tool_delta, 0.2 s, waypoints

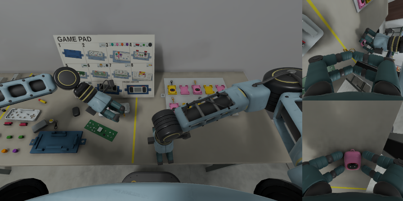R 42 543 134, 0 100 -1, 13 -1 -99, 37, tips 19 -27 111, 19 27 111, -19 27 111, -19 -26 111. L -109 447 218, 67 70 -25, 57 -70 -44, 0, tips 18 6 108, 19 -8 108, -19 -6 109, -19 7 109. Base. Head 0 56. Camera 1318, 0 83 56, 100 0 0

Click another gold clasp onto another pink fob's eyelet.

R500500504499500500494t500503498i500497498m500497498r500502498 L500500500501499500500t500498499i500503498m500503498r500497498 B500500500 E495498
